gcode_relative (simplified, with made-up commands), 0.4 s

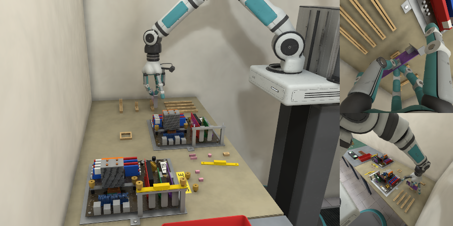R 588 -207 892, 0 8 -100, 100 -3 0, 4, tips 0 -9 145, 94 -31 143, 6 9 146, -5 9 146, -92 -30 144. Base. Camera 760 1122 1332, -17 -91 -38, -98 18 1

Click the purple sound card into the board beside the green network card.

G91 G1 X-55.4 Y51.9 Z29.5 A0.0 B0.0 C0.0 S29.7
M100 (index) -2.6 1.6 1.3
M100 (little) 2.4 1.0 0.8
